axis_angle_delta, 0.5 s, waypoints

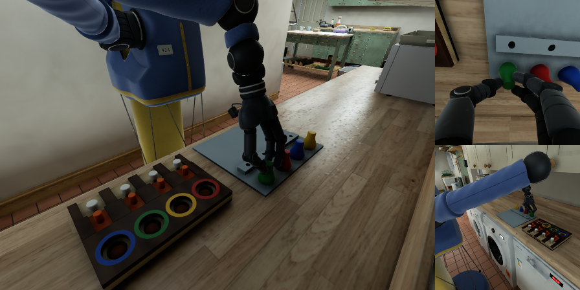R 849 -169 976, 33 7 -94, -7 100 5, 17, tips 0 -21 176, 15 18 178, -15 19 178. Camera 1090 -551 1310, -63 55 -54, 65 76 1

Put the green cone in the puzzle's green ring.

position: -0.3 -2.1 3.2; rotation: 0.14 0.85 -0.51 0.7; gripper: 0.1; thumb: 0.0 0.8 -0.3; index: 0.0 -0.7 -0.2; middle: 0.0 -0.7 -0.3
